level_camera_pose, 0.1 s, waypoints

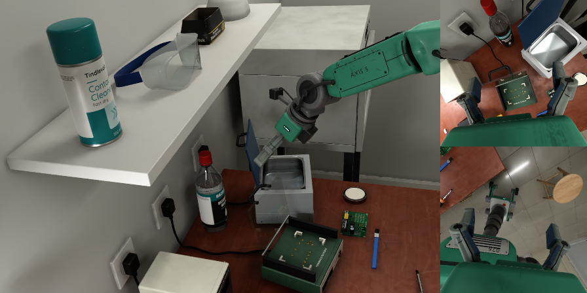R 649 504 1049, 0 100 0, 87 0 49, 116. L 64 593 929, -44 84 32, 64 4 77, 116. Base. Camera 1666, -6 52 85, 99 11 0
R662626512500600500587500549116 L516648482456584532564504577116 B500500500

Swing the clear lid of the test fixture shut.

L504659476441572536553502585116
